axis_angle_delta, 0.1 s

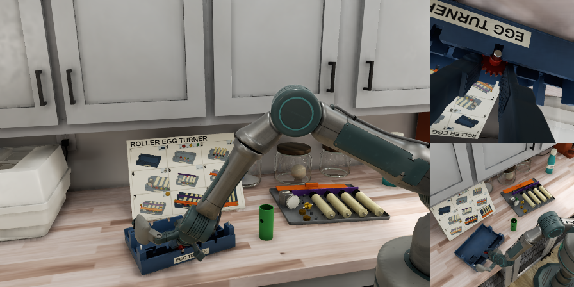R 611 437 62, 77 -5 -64, 6 100 0, 28. Base. Camera -284 816 648, 83 -50 -26, -52 -85 -2

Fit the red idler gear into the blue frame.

position: 0.1 0.0 -0.7; rotation: 0.89 0.31 0.34 0.1; gripper: 0.0
base: 0.0 0.0 0.0
